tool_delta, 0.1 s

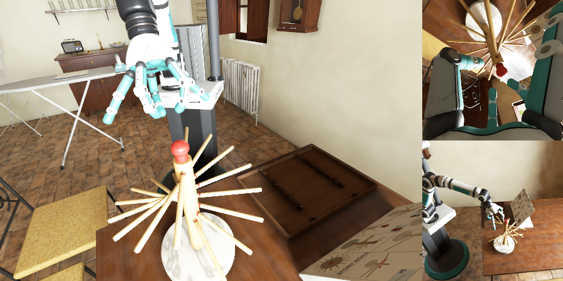R -109 177 389, 17 91 -38, 41 -41 -81, 60, tips 0 -38 140, 113 -37 130, 22 31 140, -22 31 140, -111 -36 131. Base. Camera 589, -4 55 84, 100 7 0

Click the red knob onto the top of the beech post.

R500462474501500500499t500500500i500500500m500500500r500500500l498499498
